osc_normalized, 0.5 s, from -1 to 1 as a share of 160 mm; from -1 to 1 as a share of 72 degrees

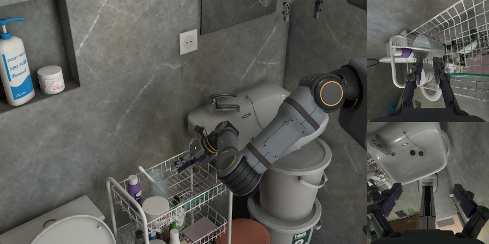R 606 13 1316, 0 0 -100, 0 -100 0, 106. L 392 537 903, 27 67 -69, 23 -74 -63, 23. Camera -830 784 1874, 83 -18 -53, -23 -97 -3

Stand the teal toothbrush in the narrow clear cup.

[0.000, 0.000, 0.000, 0.000, 0.000, 0.000, -1.00, -0.035, -0.229, -0.068, -0.166, 0.374, -0.339, 0.57]
